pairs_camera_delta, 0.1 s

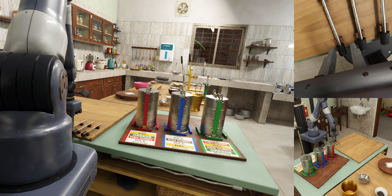R -314 124 664, -9 97 22, 95 15 -27, 31. Base. Camera 316, 9 -97 -22

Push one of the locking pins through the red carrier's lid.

position x=+0 y=+0 z=+0 grip=-24 | base forward=+0 left=+0 turn_left=+0.0
